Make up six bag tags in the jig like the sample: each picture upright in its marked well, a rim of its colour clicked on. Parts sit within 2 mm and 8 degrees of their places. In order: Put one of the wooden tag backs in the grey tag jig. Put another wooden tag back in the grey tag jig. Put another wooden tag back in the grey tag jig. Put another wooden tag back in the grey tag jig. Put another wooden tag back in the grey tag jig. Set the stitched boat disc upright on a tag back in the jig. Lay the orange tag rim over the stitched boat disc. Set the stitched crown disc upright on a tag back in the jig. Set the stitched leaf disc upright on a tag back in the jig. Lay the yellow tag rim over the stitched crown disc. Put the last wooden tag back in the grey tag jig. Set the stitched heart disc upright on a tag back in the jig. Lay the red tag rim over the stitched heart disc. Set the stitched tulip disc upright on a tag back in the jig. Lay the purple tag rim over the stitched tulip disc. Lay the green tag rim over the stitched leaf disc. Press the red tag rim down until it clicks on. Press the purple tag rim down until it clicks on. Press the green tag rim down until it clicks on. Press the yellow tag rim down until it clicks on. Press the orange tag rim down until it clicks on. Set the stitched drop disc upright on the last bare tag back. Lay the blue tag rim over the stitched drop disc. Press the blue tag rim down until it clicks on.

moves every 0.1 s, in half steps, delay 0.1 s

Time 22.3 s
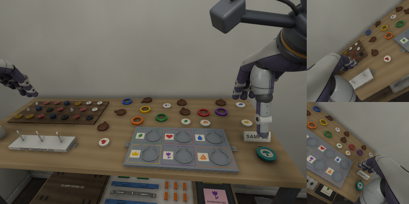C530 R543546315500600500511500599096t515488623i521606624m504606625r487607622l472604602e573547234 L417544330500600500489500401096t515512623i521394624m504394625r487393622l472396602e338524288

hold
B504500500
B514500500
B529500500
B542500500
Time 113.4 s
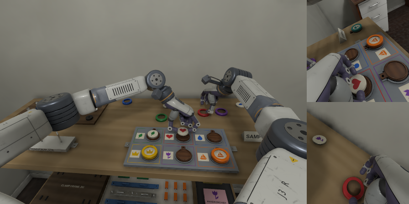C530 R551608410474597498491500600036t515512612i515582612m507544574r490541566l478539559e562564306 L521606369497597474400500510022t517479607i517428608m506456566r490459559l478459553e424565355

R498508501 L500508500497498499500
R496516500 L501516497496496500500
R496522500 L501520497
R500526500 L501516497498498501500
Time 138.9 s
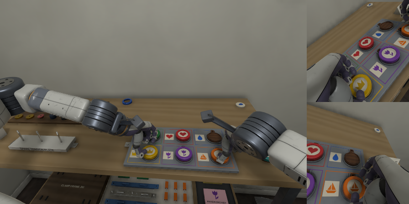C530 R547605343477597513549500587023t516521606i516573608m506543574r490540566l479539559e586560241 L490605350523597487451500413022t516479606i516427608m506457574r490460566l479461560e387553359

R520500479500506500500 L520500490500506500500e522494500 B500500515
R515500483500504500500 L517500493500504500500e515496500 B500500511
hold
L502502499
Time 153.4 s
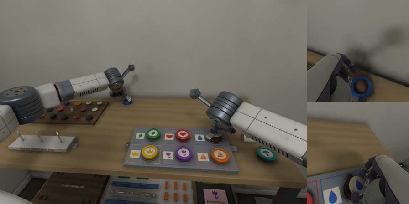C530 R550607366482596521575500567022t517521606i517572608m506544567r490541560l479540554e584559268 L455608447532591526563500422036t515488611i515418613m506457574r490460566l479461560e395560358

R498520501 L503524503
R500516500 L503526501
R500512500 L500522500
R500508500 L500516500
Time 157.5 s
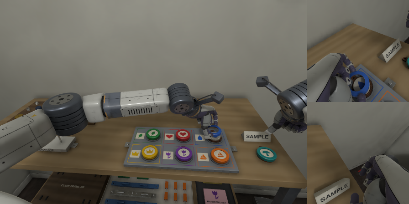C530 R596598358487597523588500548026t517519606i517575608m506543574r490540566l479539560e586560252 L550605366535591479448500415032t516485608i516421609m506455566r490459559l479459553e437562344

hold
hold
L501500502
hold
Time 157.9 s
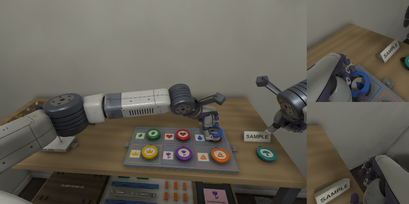C530 R596598358487597523588500548026t517519606i517575608m506543574r490540566l479539560e586559252 L550604366535591479448500414032t516485608i516421609m506455566r490459559l479459553e437562344

L502506499
L502516499503500503500
L503522501
L504520499
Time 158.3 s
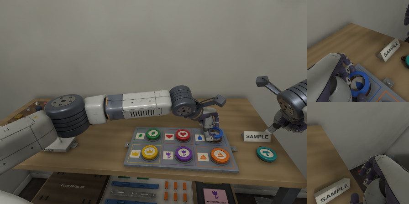C530 R596598358487597523588500548026t517519606i517575608m506543574r490540566l479539560e586559252 L550607366534592480448500414032t516485608i516421609m506455566r490459559l479459553e438563343

L502514499
L500510500
hold
hold
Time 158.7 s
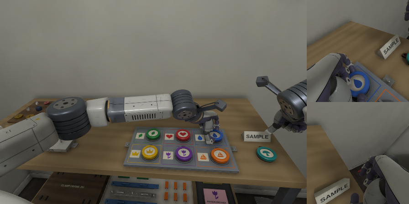C530 R596598358487597523588500548026t517519606i517575608m506543574r490540566l479539560e586559252 L551610366534592480448501414032t516485608i516421609m506455566r490459559l479459553e439564343

hold
L500502500
hold
hold
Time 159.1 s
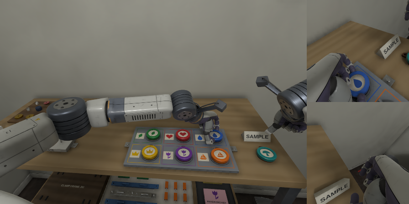C530 R596598358487597523588500548026t517519606i517575608m506543574r490540566l479539560e586559252 L551610366534592480448501414032t516485608i516421609m506455566r490459559l479459553e439564343

hold
R492502501500496500500 Lt500498500i500502500
R482502502500494500500 L500498500t500500501i500501500
R472504504500490500500 L500488500t500502503i500498503
R462506508500488500500 L498476501i500498504
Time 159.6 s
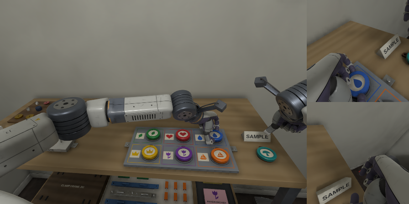C530 R594598358487597523586500551026t517519606i517575608m506543574r490540566l479539560e586559252 L550609366534592480448500414033t516486609i516420609m506455566r490459559l479459553e439564343

R456508508500486500500 L484468510501498502500t500501502
R456506508500486500500 L465466521501496502500m500500502r500500502l500501501
R456506508500486500500e498494505 L442478534501492502500t499501501m500501505r500501504l500501502e451476529
R457506510500486500500e498494507 L425492545501490504500i499500500m500500505r500501505
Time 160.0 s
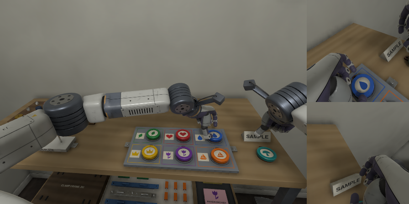C530 R585600360485597521581500559026t517519606i517575608m506543574r490540566l479539560e586559253 L546603369533592481450500413036t516487611i516418613m506456567r491459560l479460554e432560347

R457508510500486500500e498498507 L416500550501488504500m500501505l500500502
R456508508500486500500e499500509 L414502551501488504500l500500502
R458506507500486500500 L416500550502488506500m500500502r500500502
R458506507500486500500 L416498550502490506500m500500501l500500502
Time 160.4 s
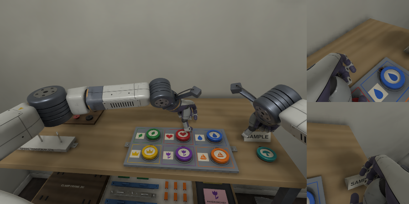C530 R575601362483597519574500567026t517519606i517575608m506543574r490540566l479539560e586559255 L528603380532594486458500409036t515488612i515418613m506457573r491460565l478460557e417558354

R458508507500486500500 L416500550502490506500
R457508510500486500500 L417500552500488504500l500500502e437492515
R457506510500486500500 L416494550500488504500l500501502e436484511
R458506507500486500500 L416488550501488504500
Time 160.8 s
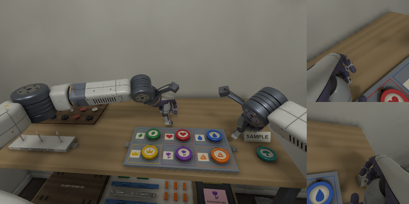C530 R566603363481597518567499575026t517519606i517575608m506543574r490540566l479539560e586559258 L510603391530595489466500406036t515488612i515418613m506457574r491460566l478460559e403556357

R458504507500486500500 L418486549502490506500
R456500508500486500500 L417484552502490506500
R456500508498486501500 L415484553500488506500
R460502506498486501500 L420486549500488504500e451486499
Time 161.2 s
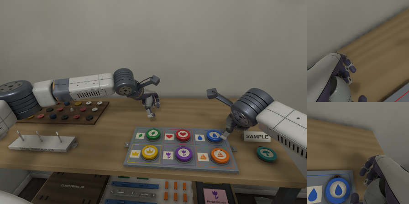C530 R558603365480597516560499580026t517519606i517575608m506543574r490540566l479539560e585559260 L494600400528596493473500404036t515488612i515418613m506457574r491460566l478461560e393555358

R466508506501488502500 L434488539501490504500e456486497
R476514505501492502500 L451492529501494504500e471490498
R488512502500496500500 L476496515
R496504501
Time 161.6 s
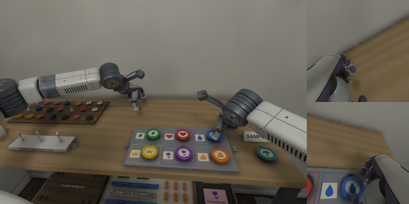C530 R550605366478597513552500585026t517519606i517575608m506543574r490540566l479539560e585560263 L479597409525597495480500402036t515488612i515418613m506457574r491460566l478461560e383553357

L500500500500498500500
hold
L500500500500500500500
hold
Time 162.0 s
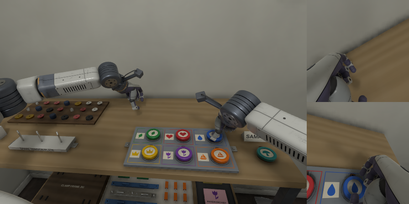C530 R550605366478597513552500585026t517519606i517575608m506543574r490540566l479539560e585560263 L479597410525597495481500402036t515488612i515418613m506457574r491460566l478461560e383553357

hold
R500510500
R500520500e498500501
R500532500
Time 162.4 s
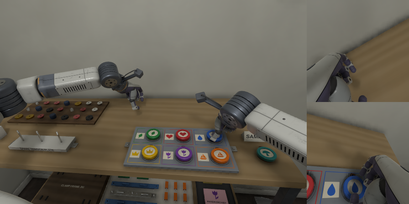C530 R550607366478597513552500585026t517519606i517575608m506543574r490540566l479539560e585560263 L479597410525597495480500402036t515488612i515418613m506457574r491460566l478461560e383553357

R500536500
R500538500
R499548498 L501502502
R500548500t498499501
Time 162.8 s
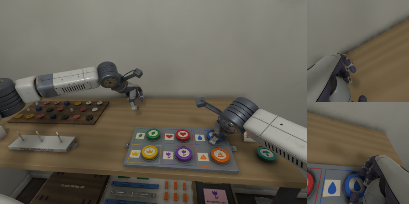C530 R550609366478596515552498585024t518520605i517576606m506543574r490540566l479539560e585561263 L478596409526597495480500402036t515488612i515418613m506457574r491460566l478461560e383552357

R501546502t498498502i499499502
R501524502t499501501i500497501l500500499
R501500502t499505500i501493499m500500497r500500497l500500497
R500482500t500510499i502490498
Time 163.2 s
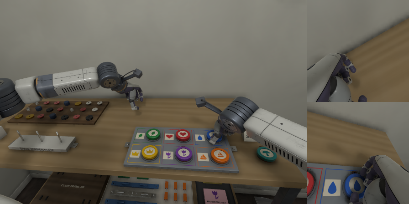C530 R550609366478597513552501585023t517521606i517574607m506544574r490540565l479539559e585561264 L478597410525597495480500402036t515488612i515418613m506457574r491460566l478461560e383553357

R500472500t500508499i501492498m500500497r500500497l501500497
R499476498t499494501i499505502m500500502r500500502l500500502
Rm500500503l500500502
hold
